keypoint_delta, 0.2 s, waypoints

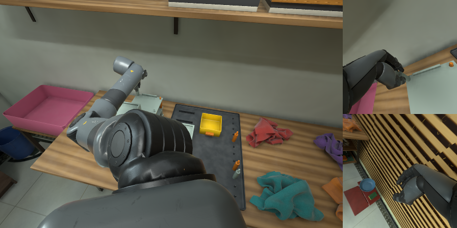R 420 413 -579, -1 100 3, 97 0 23, 28, tips 17 24 124, 25 69 125, 6 68 125, -13 41 67. L -192 549 753, -2 100 3, 0 3 -100, 13, tips 17 -32 123, 25 -62 125, 6 -61 124, -14 -43 57. Base. Head 80 45. Camera 749, 0 71 70, 100 0 0

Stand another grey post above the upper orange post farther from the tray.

R501501500503499501495500499t500500499i500500500r500500498 L500483499501500494501499510t500507500i501494499m500492500r500501502 B500500500 E498500
